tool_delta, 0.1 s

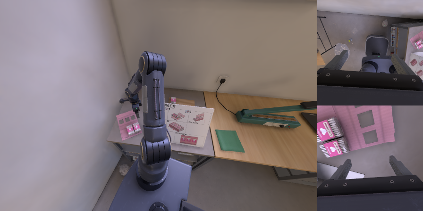R -172 695 505, 0 100 0, -25 1 97, 96. L -472 228 -85, 0 100 0, 35 0 94, 110. Base. Head -70 51. Camera 776, 0 77 63, 100 0 0

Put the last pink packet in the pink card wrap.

R452525500499500507500 L500500500500500500500 B500500500 E501500
